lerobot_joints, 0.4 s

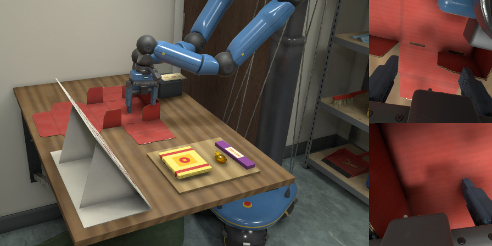R joints -22 36 61 0 -97 -69, 597 -1 15, 1 0 -100, 100 2 1, 92. L joints -12 35 77 -1 -106 -77, 635 106 93, 10 0 -99, -99 -3 -10, 93. Torso joints 645. Base. Camera 1132 1492 738, -40 -80 -44, -90 42 5
{"right_j1.pos": -22.5, "right_j2.pos": 35.5, "right_j3.pos": 61.3, "right_j4.pos": 0.0, "right_j5.pos": -96.5, "right_j6.pos": -68.7, "right_grip.pos": 98, "left_j1.pos": -11.6, "left_j2.pos": 34.7, "left_j3.pos": 76.7, "left_j4.pos": -1.2, "left_j5.pos": -105.7, "left_j6.pos": -77.2, "left_grip.pos": 99, "t1.pos": 645.3, "forward.pos": 0.0, "left.pos": 0.0, "turn_left.pos": 0.0}

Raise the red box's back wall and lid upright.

{"right_j1.pos": -22.4, "right_j2.pos": 36.1, "right_j3.pos": 58.3, "right_j4.pos": 0.1, "right_j5.pos": -94.6, "right_j6.pos": -68.7, "right_grip.pos": 98, "left_j1.pos": -11.6, "left_j2.pos": 35.5, "left_j3.pos": 77.3, "left_j4.pos": -1.4, "left_j5.pos": -107.0, "left_j6.pos": -77.3, "left_grip.pos": 100, "t1.pos": 644.4, "forward.pos": 0.0, "left.pos": 0.0, "turn_left.pos": 0.0}
